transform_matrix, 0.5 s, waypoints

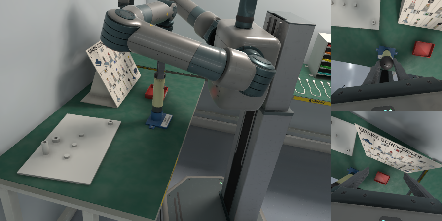R 507 -362 326, 0 0 -100, 0 -100 0, 128. L 340 -80 229, 0 0 -100, 3 -100 0, 47. Camera 440 1066 701, -10 -87 -49, -99 7 8
right matrix: 1.000 -0.001 -0.002 0.507 -0.001 -1.000 0.000 -0.362 -0.002 0.000 -1.000 0.326; gripper: 0.128
left matrix: 1.000 0.028 0.002 0.340 0.028 -1.000 -0.002 -0.080 0.002 0.002 -1.000 0.229; gripper: 0.047

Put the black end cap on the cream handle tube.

right matrix: 1.000 -0.001 -0.001 0.507 -0.001 -1.000 -0.001 -0.362 -0.001 0.001 -1.000 0.326
left matrix: 0.283 -0.959 0.004 0.340 -0.959 -0.283 -0.005 -0.080 0.006 -0.003 -1.000 0.228; gripper: 0.037
